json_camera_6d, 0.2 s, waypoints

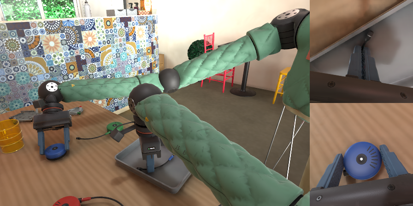R -328 150 657, 23 91 -35, -96 15 -24, 64. L -14 184 581, 4 91 42, -17 -41 90, 3. Camera 1225, -3 -91 -41
{"right": {"position": [-0.328, 0.150, 0.657], "rotation": [0.171, -0.389, -0.905, -0.959, 0.145, -0.244], "gripper": 0.064}, "left": {"position": [-0.014, 0.184, 0.581], "rotation": [-0.985, 0.102, -0.137, -0.167, -0.406, 0.898], "gripper": 0.003}}

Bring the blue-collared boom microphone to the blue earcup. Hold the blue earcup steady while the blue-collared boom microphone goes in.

{"right": {"position": [-0.328, 0.139, 0.652], "rotation": [0.173, -0.380, -0.909, -0.964, 0.124, -0.235], "gripper": 0.054}, "left": {"position": [-0.019, 0.162, 0.572], "rotation": [-0.957, 0.167, -0.238, -0.287, -0.422, 0.860], "gripper": 0.000}}
